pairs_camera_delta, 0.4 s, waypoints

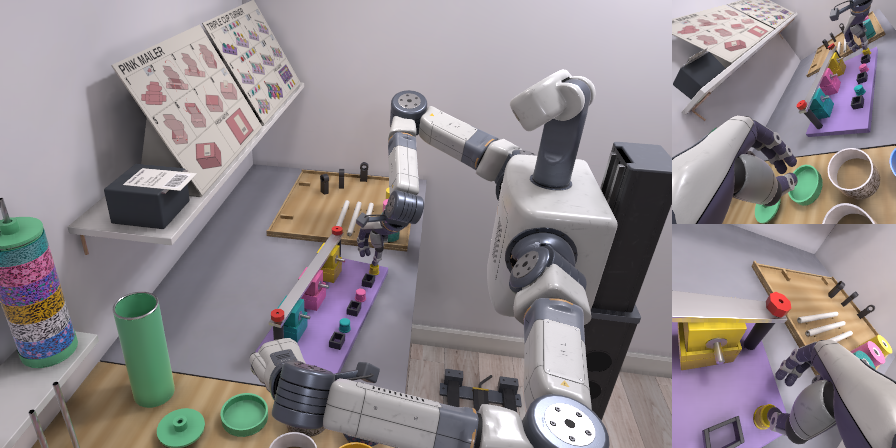R 91 87 1460, -6 88 47, -43 -45 78, 35, tips 14 24 123, 24 73 125, 7 73 125, -10 41 66, -21 39 60. L -85 265 916, -13 65 75, 31 74 -59, 5, tips 15 -37 124, 24 -57 125, 6 -56 126, -10 -40 66, -22 -39 60. Base. Camera 861, 1 -87 -50

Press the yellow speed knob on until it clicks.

R: position x=+5 y=-3 z=-12 rotation rx=+1.8 ry=+0.4 rz=-0.1 grip=+7 thumb thumb_x=+3 thumb_y=-6 thumb_z=+3 index index_x=+0 index_y=+0 index_z=+0 middle middle_x=+0 middle_y=+1 middle_z=+0 ring ring_x=+0 ring_y=+0 ring_z=-1 little little_x=+0 little_y=+0 little_z=+0 | L: position x=-3 y=+0 z=+1 rotation rx=-0.1 ry=+0.1 rz=-0.2 thumb thumb_x=+0 thumb_y=+0 thumb_z=+0 index index_x=+0 index_y=+0 index_z=+0 middle middle_x=+0 middle_y=+0 middle_z=+0 ring ring_x=+0 ring_y=+0 ring_z=+0 little little_x=+0 little_y=+0 little_z=+0 | base forward=+0 left=+0 turn_left=+0.0
